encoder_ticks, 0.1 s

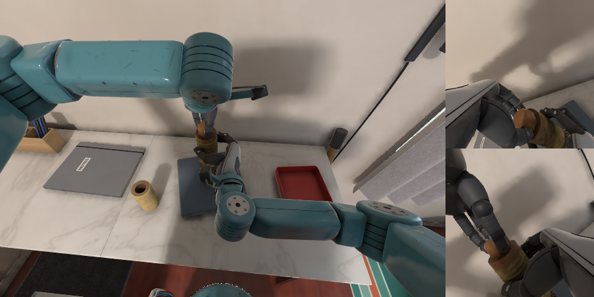R joints 53 14 -87 114 149 85 -20, 484 76 204, 62 74 -26, 77 -64 0, 48, tips 15 14 124, 22 76 125, 4 78 125. L joints 101 21 -87 113 60 -109 112, 483 77 265, 0 -1 -100, -89 -45 0, 27, tips 13 -25 124, 21 -68 125, 4 -66 124. Torso joints 280. Base. Head 5 50. Camera 155 7 581, 64 5 -77, 8 -100 0
2654,2202,1056,3340,3742,3020,1826,48,15,14,124,22,76,125,4,78,125,3202,2292,1060,3337,2734,812,3324,27,13,-25,124,21,-68,125,4,-66,124,280,0,0,2048,2102,2617

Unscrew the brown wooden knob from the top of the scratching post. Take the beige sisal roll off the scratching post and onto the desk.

2651,2204,1054,3334,3740,3013,1831,33,18,54,112,21,50,118,4,61,121,3303,2179,934,3174,2934,776,3634,12,20,-55,113,20,-47,118,5,-60,122,283,0,0,2048,2102,2617
